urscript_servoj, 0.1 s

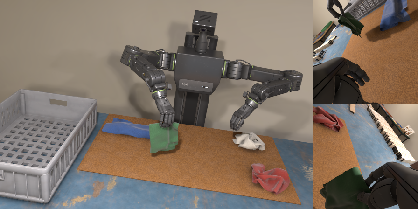R joints 109 32 -109 71 112 -50 -7, 652 -125 172, 0 0 -100, 75 67 0, 0, tips 14 38 103, 18 51 105, 2 45 106, -11 43 102, -24 44 92. L joints 103 74 -103 124 93 -50 -1, 445 212 107, 0 0 -100, -64 77 0, 41, tips 13 -13 105, 18 -65 105, 4 -66 105, -10 -66 102, -23 -68 92. Torso joints 620. Base. Camera 1856 -92 807, -91 -6 -41, -11 99 10
servoj([1.9000, 0.5541, -1.9024, 1.2403, 1.9576, -0.8797, -0.1251]) # right
rq_move(255) # right
set_thumb([0.014, 0.038, 0.103]) # right
set_index([0.018, 0.051, 0.105]) # right
set_middle([0.002, 0.045, 0.106]) # right
set_ring([-0.011, 0.043, 0.102]) # right
set_little([-0.024, 0.044, 0.092]) # right
servoj([1.7991, 1.2947, -1.7965, 2.1709, 1.6268, -0.8809, -0.0115]) # left
rq_move(127) # left
set_thumb([0.013, -0.013, 0.105]) # left
set_index([0.018, -0.065, 0.105]) # left
set_middle([0.004, -0.066, 0.105]) # left
set_ring([-0.010, -0.066, 0.102]) # left
set_little([-0.023, -0.068, 0.092]) # left
set_torso([0.620])
set_base([0.000, 0.000, 0.0000])

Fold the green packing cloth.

servoj([1.9168, 0.5952, -1.9358, 1.2273, 1.9074, -0.8729, -0.0233]) # right
set_thumb([0.015, 0.059, 0.091]) # right
set_index([0.017, 0.040, 0.101]) # right
set_middle([0.004, 0.036, 0.101]) # right
set_little([-0.024, 0.045, 0.092]) # right
set_middle([0.003, -0.066, 0.105]) # left
set_ring([-0.011, -0.066, 0.102]) # left
